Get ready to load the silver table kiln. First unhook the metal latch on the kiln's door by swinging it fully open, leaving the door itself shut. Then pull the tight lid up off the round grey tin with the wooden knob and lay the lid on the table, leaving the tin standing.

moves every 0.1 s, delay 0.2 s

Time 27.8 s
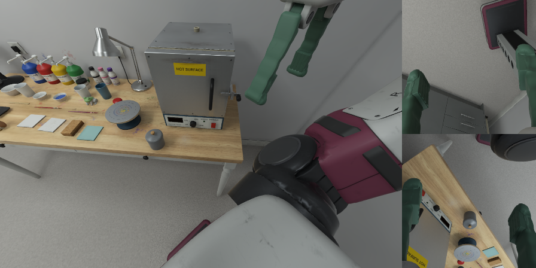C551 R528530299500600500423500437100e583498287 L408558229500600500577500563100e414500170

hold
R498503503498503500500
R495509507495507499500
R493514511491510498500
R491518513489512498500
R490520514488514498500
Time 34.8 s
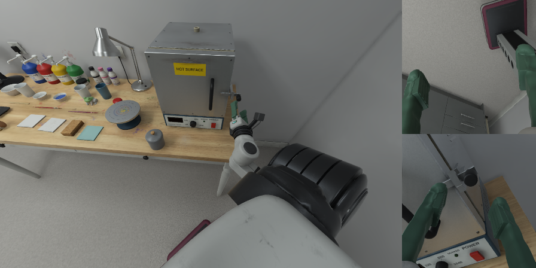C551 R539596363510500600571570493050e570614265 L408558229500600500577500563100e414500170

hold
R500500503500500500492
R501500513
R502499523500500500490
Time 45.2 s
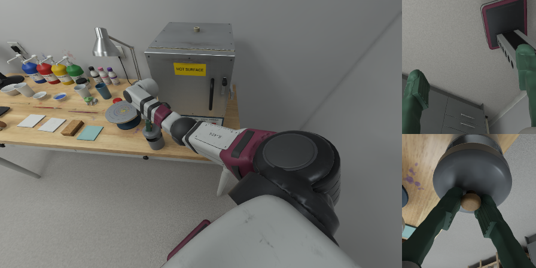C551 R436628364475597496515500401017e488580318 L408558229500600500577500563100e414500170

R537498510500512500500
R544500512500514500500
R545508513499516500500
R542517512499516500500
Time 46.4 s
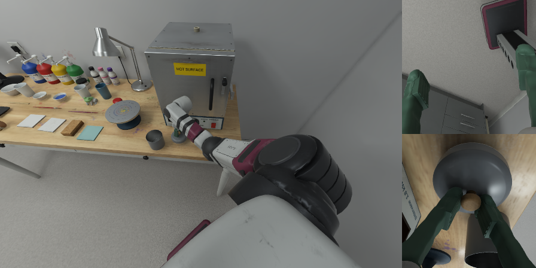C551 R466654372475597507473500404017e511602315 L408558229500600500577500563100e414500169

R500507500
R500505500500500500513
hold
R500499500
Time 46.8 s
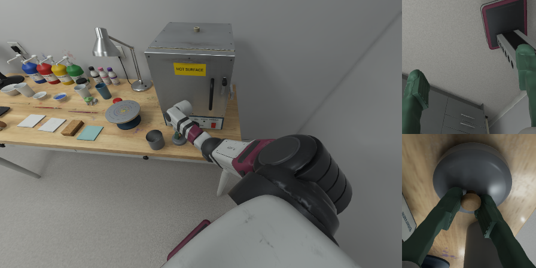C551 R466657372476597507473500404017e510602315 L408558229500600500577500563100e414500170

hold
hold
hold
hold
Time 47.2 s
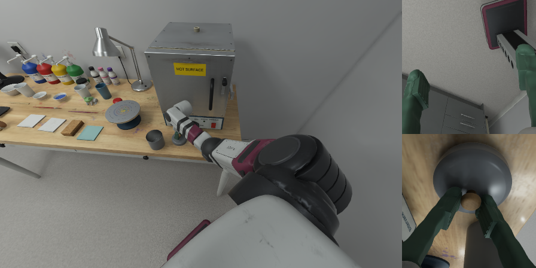C551 R466656372475597507473500404029e510602315 L408558229500600500577500563100e414500170

hold
hold
R501488500500500500518
R502474500500500500537
R504462499
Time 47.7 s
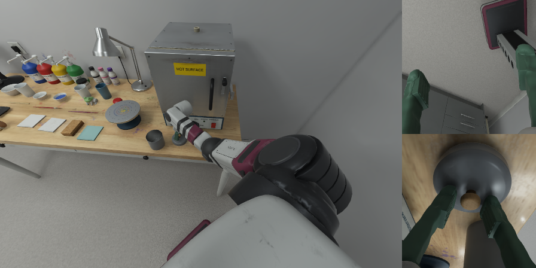C551 R466654372475597507473500404030e511602315 L408558229500600500577500563100e414500170

R505457498500500500540
R506460498
R505469498
R503483499
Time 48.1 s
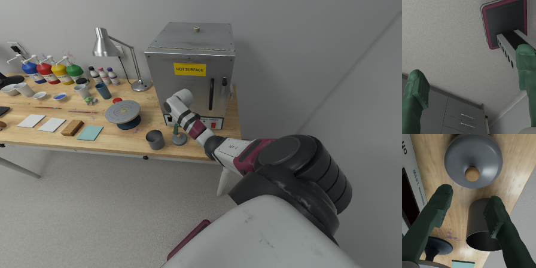C551 R468637372475597508472501404047e513601317 L408558229500600500577500563100e414500170

hold
hold
hold
hold
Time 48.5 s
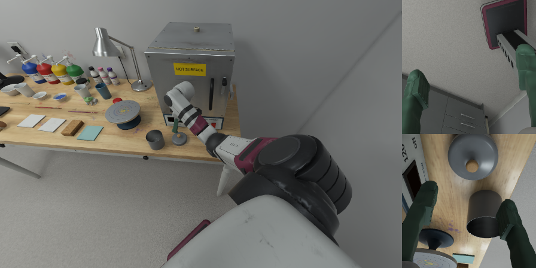C551 R469633371475597507473500404070e514600318 L408558229500600500577500563100e414500170

hold
hold
hold
hold
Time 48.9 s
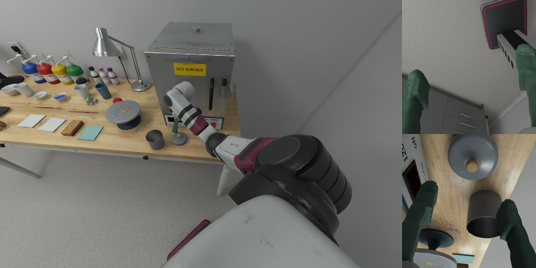C551 R469633371475597507473500404070e514600318 L408558229500600500577500563100e414500170

hold
hold
hold
hold
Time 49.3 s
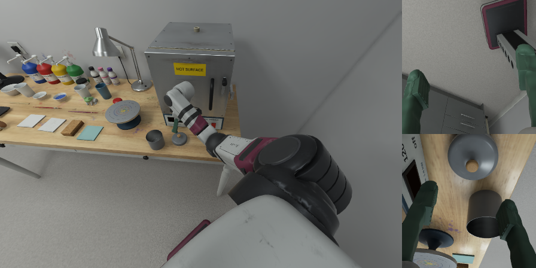C551 R469633371475597507473500404070e514600318 L408558229500600500577500563100e414500170

done
